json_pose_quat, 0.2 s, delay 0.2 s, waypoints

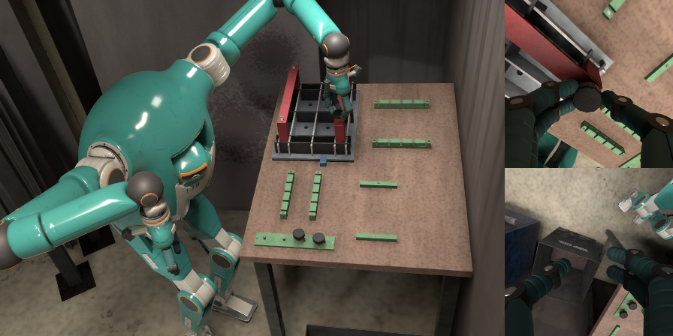R 310 -322 259, 0 0 -100, -68 73 0, 39, tips 0 -29 146, 12 27 147, -12 27 147. L 406 379 174, 0 1 -100, 85 -53 0, 24, tips 0 21 145, 12 -19 145, -12 -21 146. Base. Camera 975 -824 1267, -44 57 -69, 86 49 -14
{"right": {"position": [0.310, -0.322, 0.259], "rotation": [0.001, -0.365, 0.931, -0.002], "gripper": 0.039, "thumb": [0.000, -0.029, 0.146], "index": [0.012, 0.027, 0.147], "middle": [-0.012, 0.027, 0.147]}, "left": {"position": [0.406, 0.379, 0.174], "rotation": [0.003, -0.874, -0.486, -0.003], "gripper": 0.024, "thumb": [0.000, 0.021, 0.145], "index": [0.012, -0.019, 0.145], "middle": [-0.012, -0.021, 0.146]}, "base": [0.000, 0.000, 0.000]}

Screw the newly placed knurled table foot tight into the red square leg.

{"right": {"position": [0.309, -0.322, 0.258], "index": [0.012, 0.028, 0.147], "middle": [-0.012, 0.028, 0.147]}, "left": {"position": [0.405, 0.379, 0.174], "rotation": [0.001, -0.999, -0.052, -0.003], "gripper": 0.009, "thumb": [0.000, 0.010, 0.141], "index": [0.012, -0.012, 0.143], "middle": [-0.012, -0.011, 0.143]}, "base": [0.000, 0.000, -0.001]}
